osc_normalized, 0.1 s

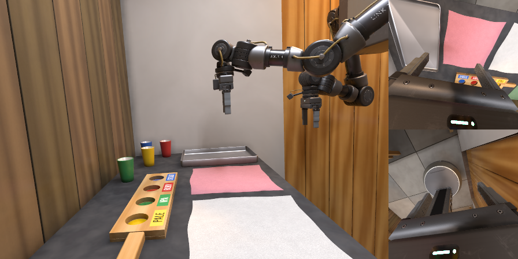R 236 -212 129, 0 0 -100, 0 -100 0, 110. L 629 29 227, 0 0 -100, 0 100 0, 110. Base. Camera 679 882 266, 9 -99 -12, -99 -8 -7

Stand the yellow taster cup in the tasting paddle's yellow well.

[0.000, 0.000, 0.000, 0.000, 0.000, 0.000, -1.00, 0.000, 0.000, 0.000, 0.000, 0.000, 0.000, -1.00, 0.002, 0.000, 0.040]
